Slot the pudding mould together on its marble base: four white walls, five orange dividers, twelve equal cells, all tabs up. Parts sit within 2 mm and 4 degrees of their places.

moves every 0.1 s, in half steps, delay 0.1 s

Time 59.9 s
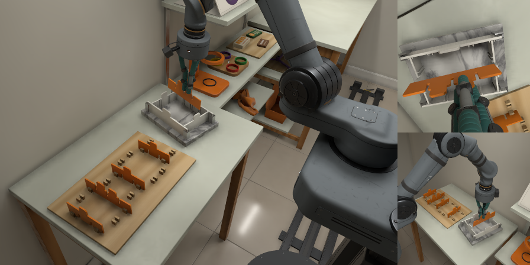C542 R501645471495600506597506476008e536536432

hold
R500512500
R502520501
R502524501499502502500
R502522501
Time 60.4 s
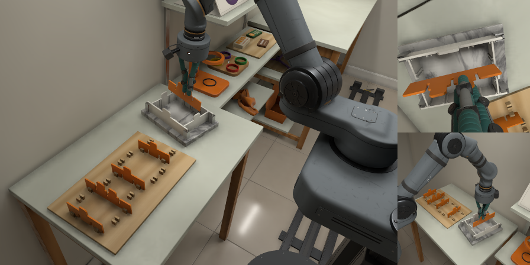C542 R502647472495600505597506476008e535537433

R503518499500500500500
R501514498
R502512497
R502510497498500499500
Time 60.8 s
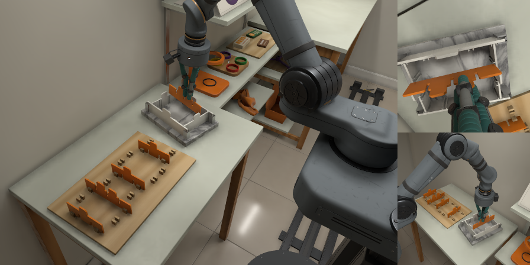C542 R502651472495600505597506476008e534539434

R501508498497500498500
R499510502496500495500
R496512502494500494500
R495514504494500494500
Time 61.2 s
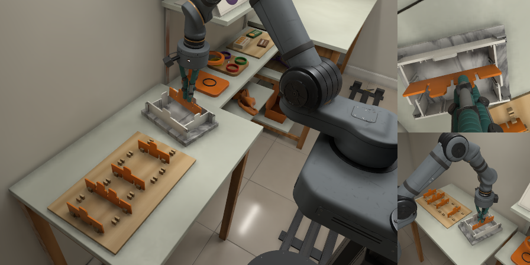C542 R502653471497600503597504476008e533541436

R498520503
R499524502
R498524499
R498522499
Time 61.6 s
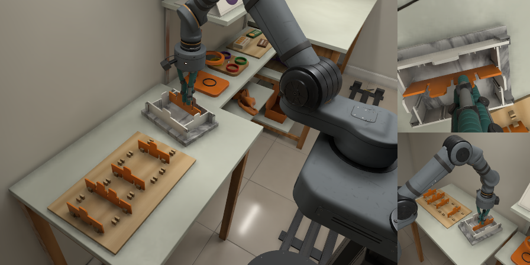C542 R502657472500600500597500475008e530545439

R500518500
R500514500
hold
hold
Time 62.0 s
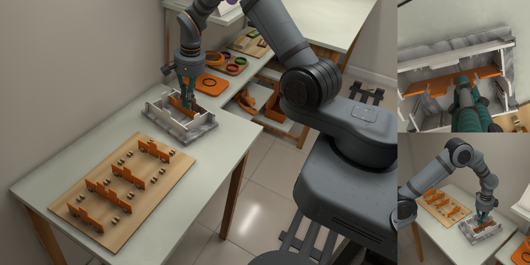C542 R501662472500600500597500476008e529547440

R500504500500500500511
hold
hold
hold
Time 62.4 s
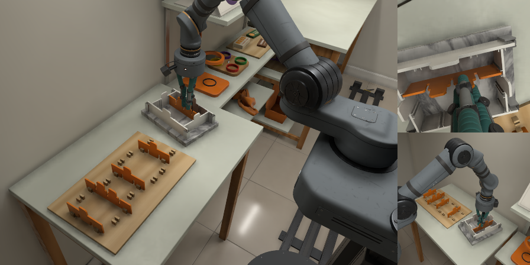C542 R501662472500600500597500476010e529547440

R500498500
hold
hold
hold
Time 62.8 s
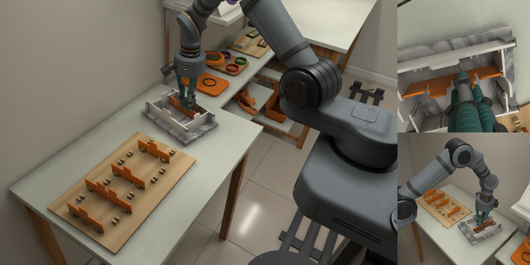C542 R501662472500600500597500476019e529547440

R500480500
R498462496
R489454479
R478460456
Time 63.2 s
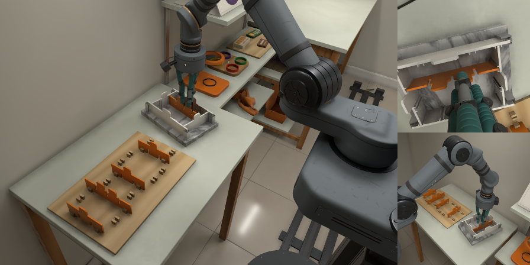C542 R501657471499600501597501475019e530545438

R467476429498496499500
R458492412498494499509
R455500406500492500500
R454500405500492500500
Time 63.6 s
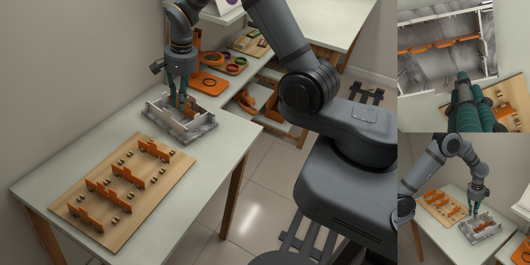C542 R493652455499600500598501478022e527540428

R454500405498494499500
R454500407498494499500
R454500407500492500500
R455500406500492500500
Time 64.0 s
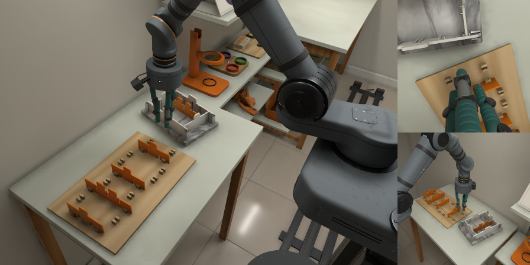C542 R484652437500600500599500483028e521538414

R454500405500492500500
R454500407500492500500
R455500406498492499500
R454500405497494501500
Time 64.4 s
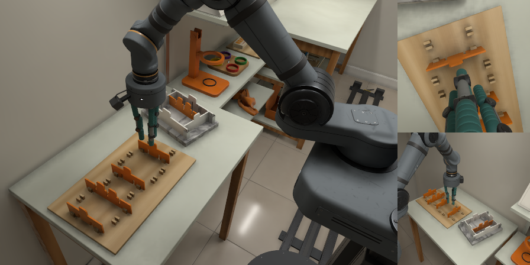C542 R473652414500600500599500490028e515539400

R453500406499492502500
R454500407500492500500
R454500405500492500500
R454502407499494502500
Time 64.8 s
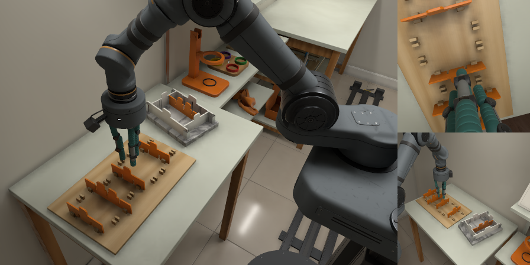C542 R464652396500600500600500495028e509541387

R460506418499494502500
R467512432
R480520457
R490524482
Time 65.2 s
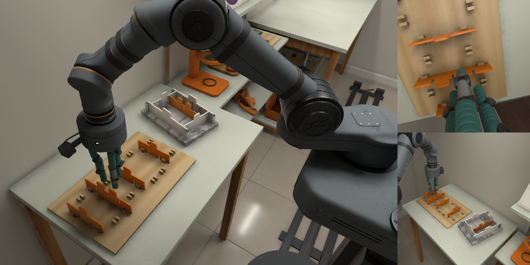C542 R455654376500600500600500499028e504547376

R496516495
hold
R500500500
hold
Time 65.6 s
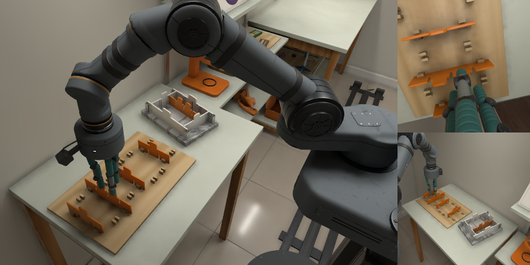C542 R454657375500600500600500498028e502549374

hold
R501512503
R501522503
R499526502
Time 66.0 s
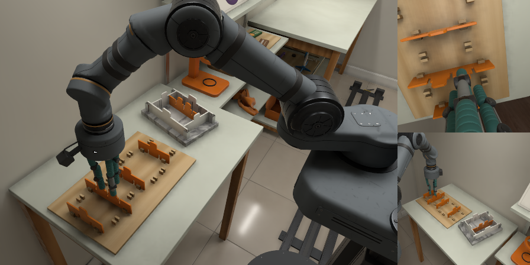C542 R454658375500600500600500499028e502550374

R500526500
R500522500
R500518500
R500510500
